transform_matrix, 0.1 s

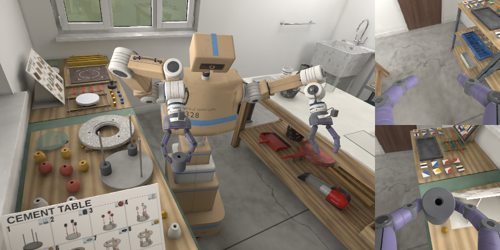R 536 -192 1119, 76 0 -65, 0 -100 0, 41, tips 0 -28 146, 0 29 146. L 515 378 1102, 76 -1 -65, -1 -100 0, 60, tips 0 38 146, 0 -38 146. Base. Camera 1051 -293 1634, -79 18 -59, 16 98 8
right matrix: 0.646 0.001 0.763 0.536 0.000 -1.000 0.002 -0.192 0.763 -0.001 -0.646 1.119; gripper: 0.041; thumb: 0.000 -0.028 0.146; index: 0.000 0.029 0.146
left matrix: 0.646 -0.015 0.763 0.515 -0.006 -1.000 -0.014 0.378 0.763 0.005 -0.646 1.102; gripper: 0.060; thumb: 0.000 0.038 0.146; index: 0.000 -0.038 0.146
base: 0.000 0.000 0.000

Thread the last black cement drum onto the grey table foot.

right matrix: 0.643 0.001 0.766 0.534 -0.001 -1.000 0.003 -0.194 0.766 -0.003 -0.643 1.121; gripper: 0.026; thumb: 0.000 -0.006 0.139; index: 0.000 -0.004 0.133
left matrix: 0.644 -0.015 0.765 0.513 -0.007 -1.000 -0.014 0.377 0.765 0.004 -0.644 1.104; thumb: 0.000 0.039 0.146; index: 0.000 -0.039 0.146
base: -0.034 -0.004 -0.063
